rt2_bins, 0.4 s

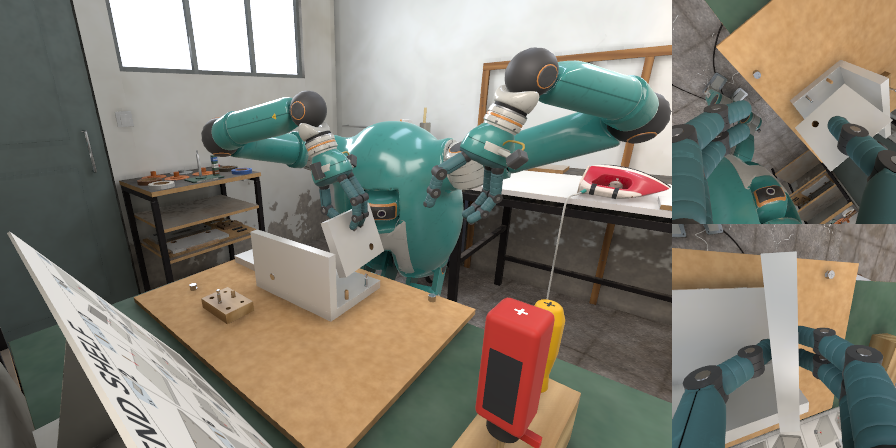R 422 91 165, 0 38 -92, 9 92 38, 12, tips 0 -14 145, 12 14 146, -12 14 146. L 384 283 212, 15 -38 -91, 66 -65 38, 69, tips 0 48 146, 12 -36 147, -12 -39 147. Base. Camera 1002 433 391, -80 -51 -32, -53 84 -3

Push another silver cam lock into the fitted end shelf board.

0 144 149 121 65 129 120 254 128 128 128 128 128 128 128 128 128 128 131 74 168 152 205 182 128 117 128 128 139 128 128 139 128 128 128 128
